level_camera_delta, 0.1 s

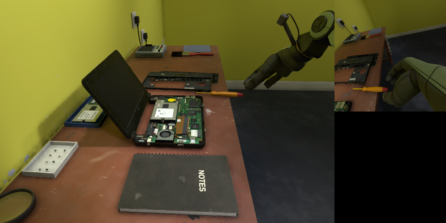R 261 309 723, -71 70 2, 35 33 88, 33, tips 20 30 149, 31 82 150, 8 82 150, -13 48 80. Camera 359, -2 49 87, 100 4 0

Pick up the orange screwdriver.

R506505498496506517501t500500500i500500500m500500500r500500500
